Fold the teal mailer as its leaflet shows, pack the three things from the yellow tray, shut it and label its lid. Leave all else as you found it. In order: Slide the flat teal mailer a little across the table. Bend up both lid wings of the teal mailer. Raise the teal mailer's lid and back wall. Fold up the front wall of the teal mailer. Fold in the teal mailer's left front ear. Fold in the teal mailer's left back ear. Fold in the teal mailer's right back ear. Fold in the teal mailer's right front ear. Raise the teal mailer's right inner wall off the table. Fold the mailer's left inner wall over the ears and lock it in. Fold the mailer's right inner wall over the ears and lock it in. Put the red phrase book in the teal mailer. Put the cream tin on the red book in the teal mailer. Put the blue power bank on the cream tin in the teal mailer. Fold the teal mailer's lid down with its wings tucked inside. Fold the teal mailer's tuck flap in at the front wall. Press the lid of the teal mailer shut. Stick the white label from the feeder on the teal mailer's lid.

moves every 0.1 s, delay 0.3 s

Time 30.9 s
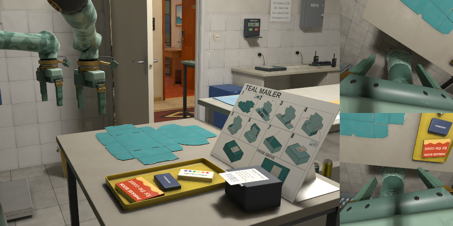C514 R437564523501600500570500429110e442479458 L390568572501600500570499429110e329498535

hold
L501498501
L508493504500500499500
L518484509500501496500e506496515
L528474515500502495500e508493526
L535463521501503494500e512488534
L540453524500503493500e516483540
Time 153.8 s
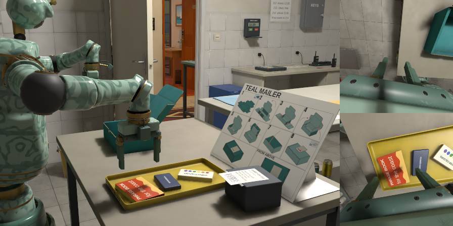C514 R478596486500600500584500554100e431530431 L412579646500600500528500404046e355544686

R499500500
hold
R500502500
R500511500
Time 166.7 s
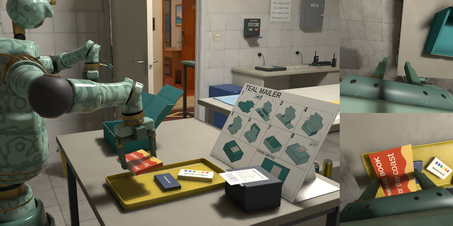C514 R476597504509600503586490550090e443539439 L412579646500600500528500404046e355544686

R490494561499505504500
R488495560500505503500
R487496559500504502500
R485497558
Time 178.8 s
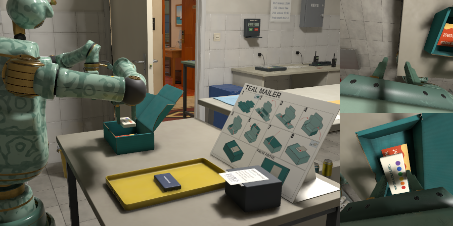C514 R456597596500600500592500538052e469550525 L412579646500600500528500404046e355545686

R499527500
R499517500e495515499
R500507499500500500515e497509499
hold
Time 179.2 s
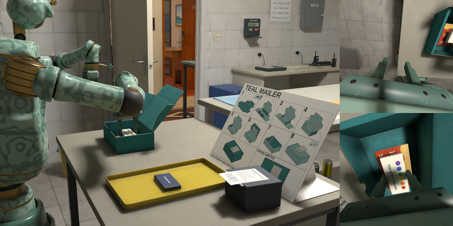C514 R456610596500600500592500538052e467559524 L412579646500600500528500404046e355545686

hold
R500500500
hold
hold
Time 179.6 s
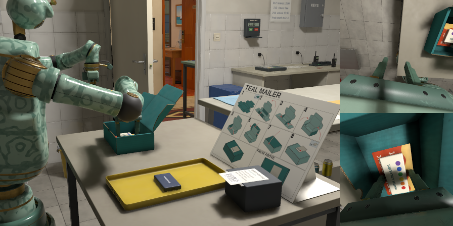C514 R456612596500600500592500538067e466561524 L412579646500600500528500404046e355545686

R499485499
R498469498500500500509
R499457495
R501454488
R508467469
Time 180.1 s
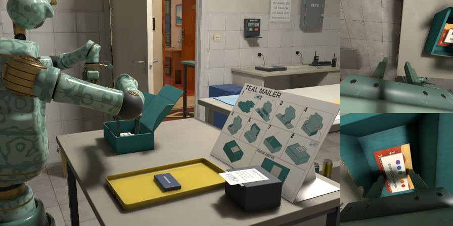C514 R456606596500600500592500538076e467557524 L412579646500600500528500404046e355545686

R515485448e511491449
R519495437e507501438
R520498436
R520499437
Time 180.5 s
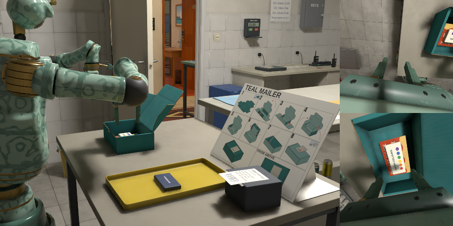C514 R459593583500600501592500538076e472547512 L412579646500600500528500404046e355545686

R520500437
R522501438
R524502439499501500500
R526503440
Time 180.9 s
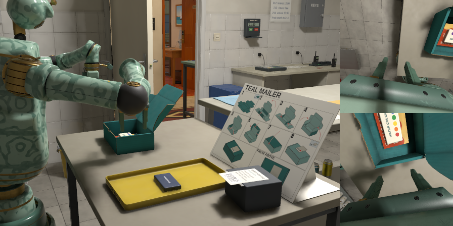C514 R468592556500600501592500538076e471547484 L412579646500600500528500404046e355545686

R527504442
R528505444500501500500
R529505446
R530505446
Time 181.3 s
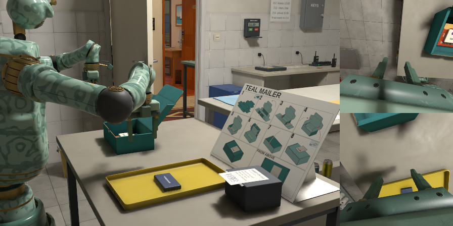C514 R479593531500600500593500538076e462545461 L412579646500600500528500404046e355545686

R529505447499501500500
R525504454
R519504464500501499500
R511502480
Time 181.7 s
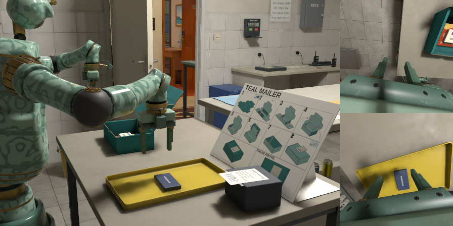C514 R492596508499600500593500536076e452543448 L412579646500600500528500404046e355545686

hold
R500499500
hold
hold
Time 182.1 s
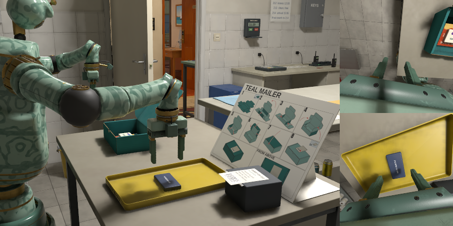C514 R498597498500600501593500536076e449541444 L412579646500600500528500404046e355545686

hold
hold
R499500501
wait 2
R500499500
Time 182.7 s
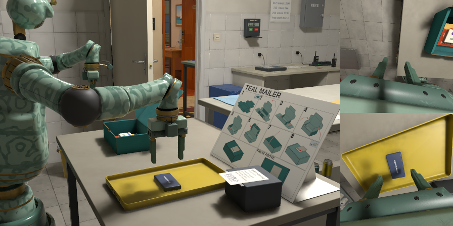C514 R498597498500600500593500536076e449541444 L412579646500600500528500404046e355545686

hold
R500505500
R499515500
R499525500
R499532500
R499532500
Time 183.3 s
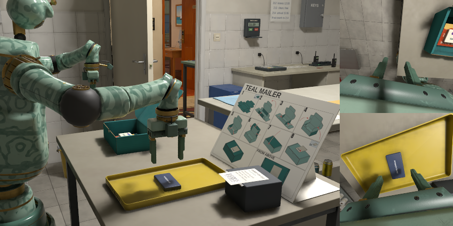C514 R498598498500600500593500536076e449542444 L412579646500600500528500404046e355545686

R499526499
R499518499
R500510500
R500504500
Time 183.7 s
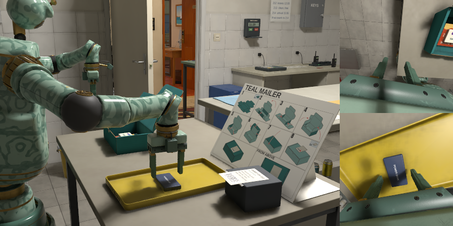C514 R497611498500600500593500536076e449546445 L412579646500600500528500404046e355545686

hold
hold
R499499500500500500497
hold
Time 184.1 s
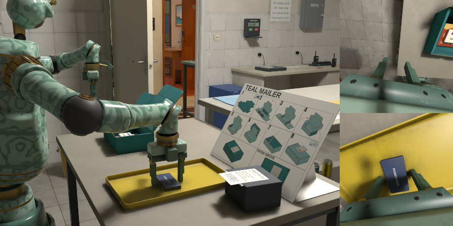C514 R497616498500600500593500536076e449547446 L412579646500600500528500404046e355545686

R500500500500500500497
hold
R500500500500500500497
hold
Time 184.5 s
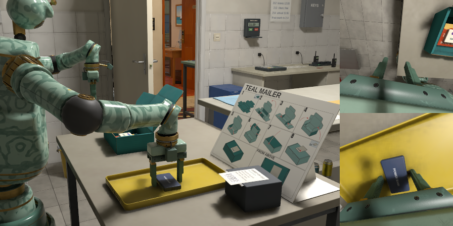C514 R497615498500600500593500536069e449547446 L412579646500600500528500404046e355545686

R499499500500500500497
hold
R500499500500500500497
hold
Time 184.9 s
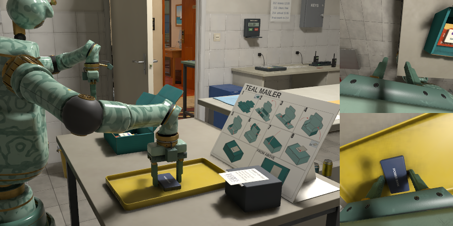C514 R497616498500600500593500536063e449547446 L412579646500600500528500404046e355545686

R500500500500500500497
hold
R499500500500500500497
hold
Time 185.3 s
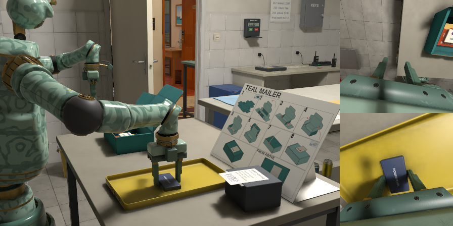C514 R498616498500600500593500536057e449547446 L412579646500600500528500404046e355545686

R499499500500500500497
hold
hold
hold
hold
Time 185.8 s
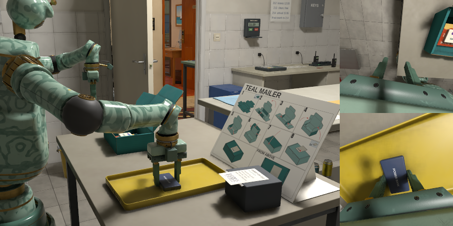C514 R497616498500600500593500536055e449547446 L412579646500600500528500404046e355545686

R500486500500500500496
R499471501
R496461507
R490460517
R481470533
R473482548500499500500
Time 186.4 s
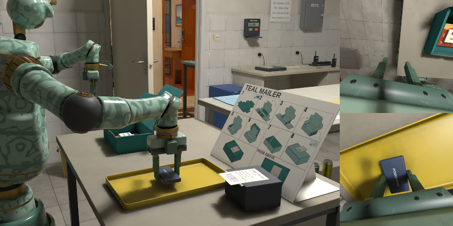C514 R497605499500600500593500536055e449544445 L412579646500600500528500404046e355545686

R470489555
R469491556500499501500
R470493556500499501500
R471493556500499500500
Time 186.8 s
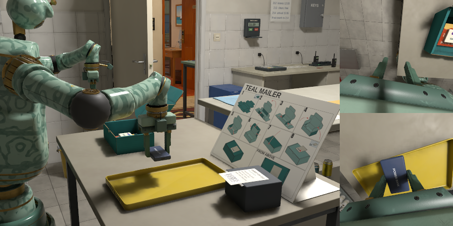C514 R487596518501600500593499536055e456545452 L412579646500600500528500404046e355545686

R472494556500499500500
R474495556
R477496555
R478497556
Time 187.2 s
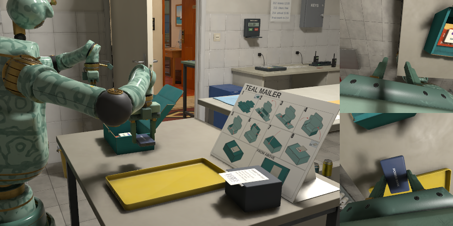C514 R474594542500600499593500538055e467547471 L412579646500600500528500404046e355545686

R479498557e509502558
R480499556e504503558
R481499556e499501558
R482499556
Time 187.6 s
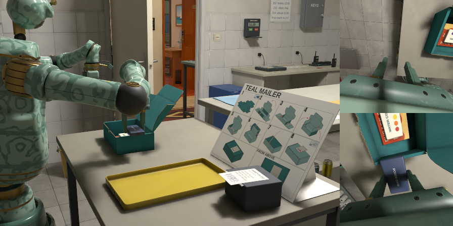C514 R464593566500600499593500538055e473547495 L412579646500600500528500404046e355545686

R483499550
R486500540
R493499522
R498499507
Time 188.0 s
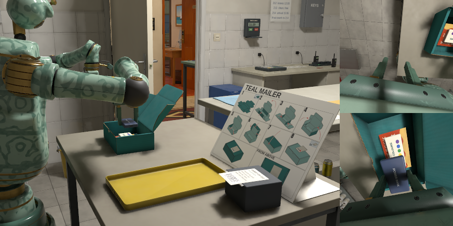C514 R456593589500600499593500538055e471546520 L412579646500600500528500404046e355544686

hold
hold
hold
hold
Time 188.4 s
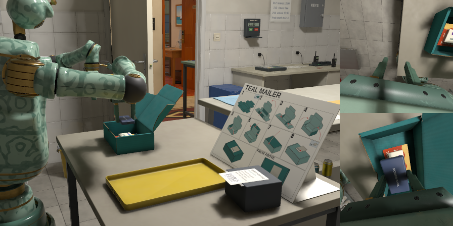C514 R454593595500600500593500538055e470546525 L412579646500600500528500404046e355545686

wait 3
R504513501
R507527502
R505535502e493530499
R501533500
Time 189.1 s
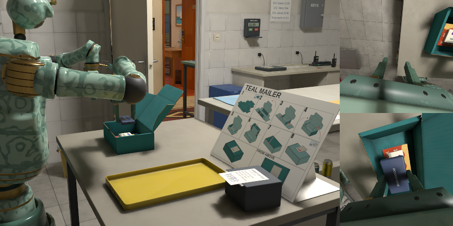C514 R455595595500600500593500538055e469548525 L412579646500600500528500404046e355544686

R500522499
R500509499500499499515
R500502500
R499500500500500500500
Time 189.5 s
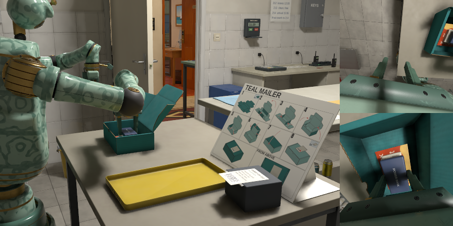C514 R457608596500600500593500538055e467558524 L412579646500600500528500404046e355545686

hold
hold
hold
R499486499 L511499502498507496535
R498471497 L523500504495513492500
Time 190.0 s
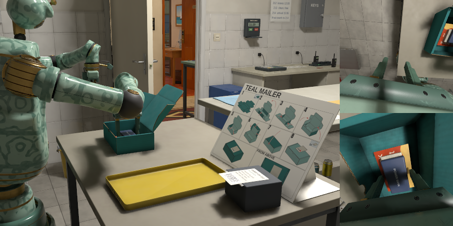C514 R456609596500600500592500538070e467559525 L412579646500600500528500404046e355545686

R500461490 L529500505493517489500
R504460480500500500480 L531500505493519488500
R510470463 L533499505493521487500e508530490
R515484449 L534499505492521486500
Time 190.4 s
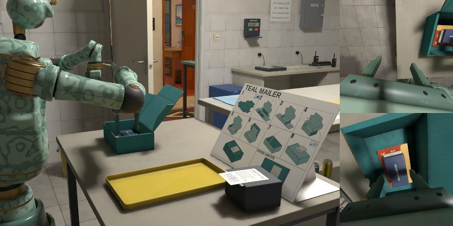C514 R456599594500600500592500538070e469551523 L420579648509599493512492401081e356550685

R518491442e506497442 L533500505492521486500
R518491441e501498441 L532500505493521486500
R518491441e496496440 L532499505493521487500
R520491444501500501536e491496441 L532499505492521487500
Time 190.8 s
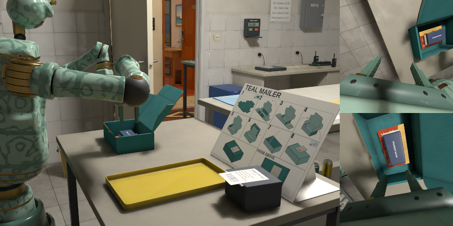C514 R462590575501600501592499538050e473545504 L434579650523594476479481404081e360562680

R530490455507500505500e487502445 L532499505492521486500
R540489472515501509500e484510454 L532500505492520486500
R547490495522501512500e488517475 L533499506493520487500
R550491514526501514500 L533499506493521487500
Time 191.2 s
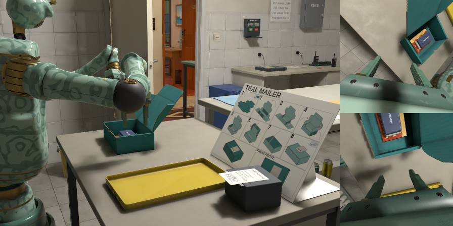C514 R472585553498600506592500538086e470545479 L447579653530585457446478419081e370571673

R550493525529502515500 L534499506492521486500
R549493529529502514500 L535499505492520486500
R545493531528502513500 L534498498494518488500
R538493532524502512500 L531498490495514490500
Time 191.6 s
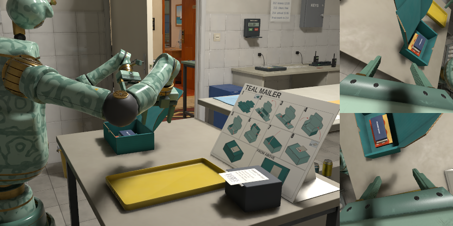C514 R493581556478589541592506538086e467552475 L462579656529573438421482442081e384569665

R520496532516502508500 L522499484497508494500
R502498530507501503500 L513499483500503497500
R495499519 L505498489
hold
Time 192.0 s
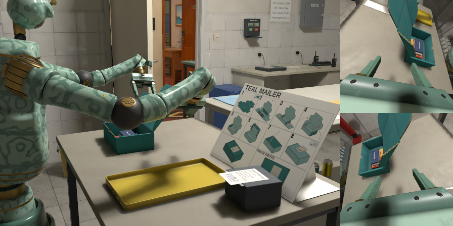C514 R509579568465565567592509538086e470557490 L474579652524564427408490462081e399558657

L500499499500500500500
R499500500
hold
R499499500
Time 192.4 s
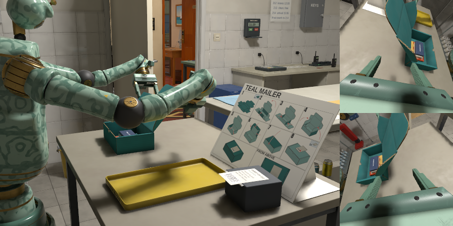C514 R507579573465564568592509538086e470558492 L476579649524564427408491462081e400559656

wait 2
Le496497506
Le493494511
Le492493512
Le493492512
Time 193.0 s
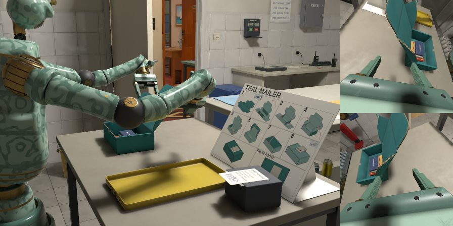C514 R507579573466564568592509538086e470558492 L476579649524564427408491462081e400558657

Le493491511
Le494490510
Le494490510
Le495489509
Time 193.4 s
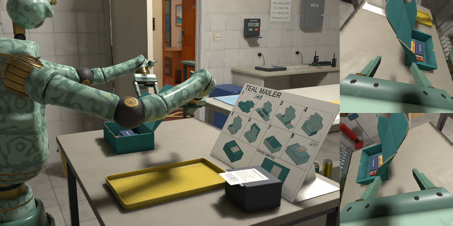C514 R507579573466564568592509538086e470557492 L476579649524564427408491462081e397555662

Le496488508
Le496489506
hold
hold
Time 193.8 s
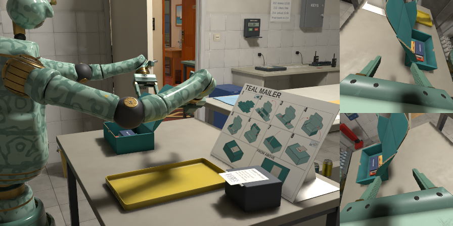C514 R507579573465564568592509538086e470558492 L476579649524564427408491462081e394550665

L499500500
hold
hold
R497500507501500500494 L503501493500500500493
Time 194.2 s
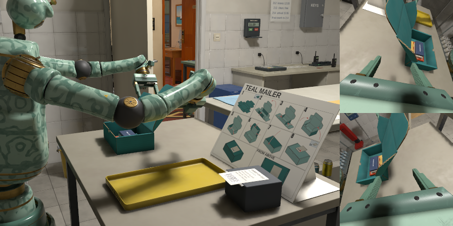C514 R507579573466564568592509538086e470557492 L476579650524564427408492462081e394548666

R494501514501500500504 L506501485500500500508
R492499518500500500500 L508498479
R490496520500500500507 L508493476500500500504
R489495521 L508494475
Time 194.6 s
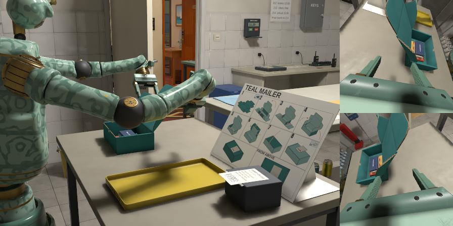C514 R507579575465564569592509538080e470558494 L477579648524564427408491462074e395549665

R487497519500500500472 L505497477500500500474
R478497509 L491497478e488513507
R467495498500501500485 L476494478500500500484
R464495491 L468494481
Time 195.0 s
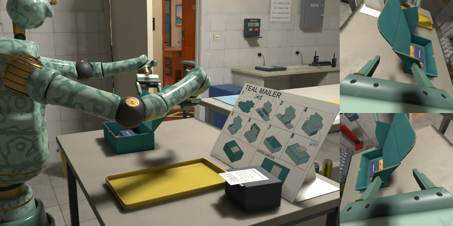C514 R503578584465564569592509538072e470559498 L480578638524564427408491462072e396550663

R466497490500500500490 L469497484499500500491
R470501490 L472501487499500500500
R473502492 L474503488
R481501501 L483502492
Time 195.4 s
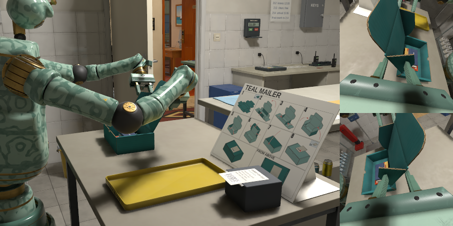C514 R490577583467564569592508537036e467562488 L471576630524565428408492462036e385556671

R489500511500499501496
R494500515
R496500513500500500492 L500500500
R499500508
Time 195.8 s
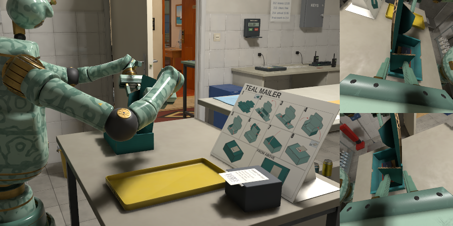C514 R481577581466564569592508537032e466564484 L462576626524564427408492462036e379558674

R502500505501500500490
R506500504501500500490
R507500504500500500493
R505500502500500500493
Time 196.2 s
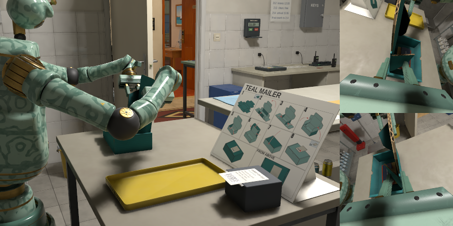C514 R480577586466564569592509538015e467564488 L462577626524564427408491462036e379558674

R501500500500501498500 L499499498500500499497
R497500498503501493500 L498500490503500494500
R492500496505501487500 L497501482505500488497
R487501495507501483500 L494503479507500483500
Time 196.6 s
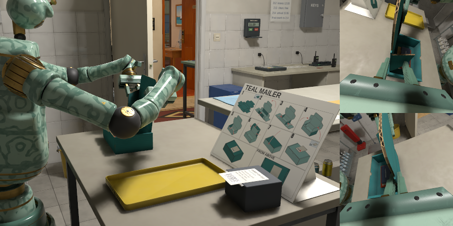C514 R482578587465564568592509539007e467564489 L462577626524564427408491462036e379558674

R486503494508501481500 L492504482507500481492
R485505494509501479500 L490505487508501479493
R485506494509501478500 L489506491508501478490
R485507494508501479500 L490505494508500479490
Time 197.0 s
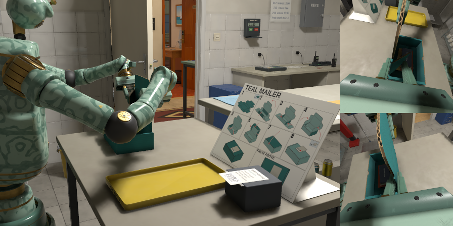C514 R477578585477564573592489539007e463568481 L461578620536564433408512462023e372564675

R487507495508501480500 L493504496508500481490
R488508495508500481500 L492505496508500482500
R488509495508500481500 L489508495507501482500
R488511496508501481500 L488509495507501481500
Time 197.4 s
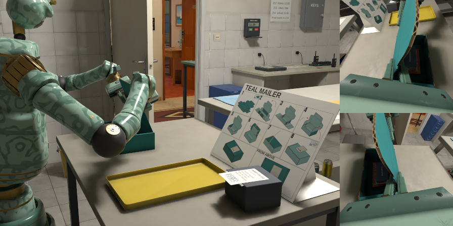C514 R471580583496558581583457535007e455575472 L456580616555558440417544465013e361571675

R490510496507501483500e473521488 L490509495507500482500
R494507498504500489500 L493506497505500489500
hold
hold
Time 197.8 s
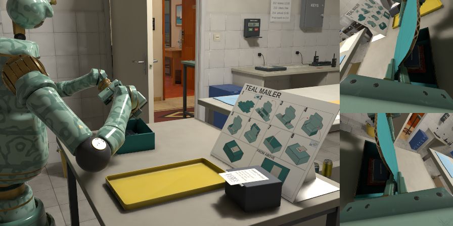C514 R466584580511547588567432528007e445583465 L452583615570547446432568472010e349579673

R500500500
hold
hold
R500501500 L500501500
hold
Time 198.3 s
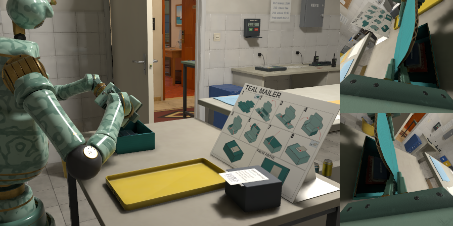C514 R465585580514544589563427527007e443584464 L451584614573544447437573474010e348579673

hold
R501501501 L501501500
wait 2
L502498503499499501524
L503495509
L497495520
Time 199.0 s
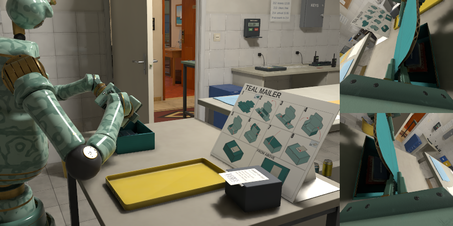C514 R465585580514544589563427527007e443584464 L451584614573544447437573474010e348580673

R500501500 L489496528499499501500
L479489527496494508500
L473480520493490516500
L472471507489486523500
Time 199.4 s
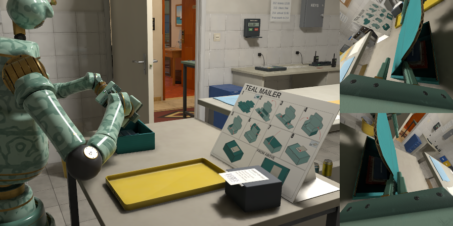C514 R465585580514544589563427526007e443584465 L450583622573544447436572472034e344575676

L475466493488485527500
L486467477490488529500
L500470463495493528466
L516477452501501523500
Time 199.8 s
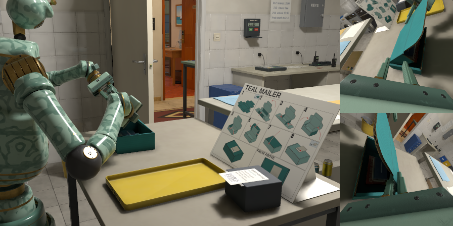C514 R465585580514544589563427526007e443584465 L438572626566558453425545451034e340561683

L527484445504507518500
R495502504501499501491 L529495440503507512500
L521500448503505507500
R499500500500500501500 L511503457
